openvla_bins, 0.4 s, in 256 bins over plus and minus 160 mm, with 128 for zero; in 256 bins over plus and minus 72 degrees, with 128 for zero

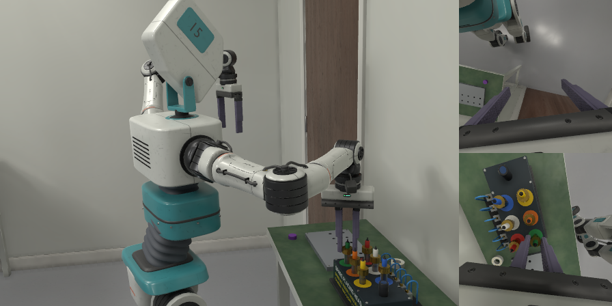R 312 249 1212, 6 97 23, -95 -2 30, 26. L 4 -99 1757, 5 97 23, -45 -18 87, 128. Base. Camera 652, -5 -97 -23

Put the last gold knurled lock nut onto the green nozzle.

128 128 128 128 130 129 77 128 128 128 128 128 128 255 128 128 128
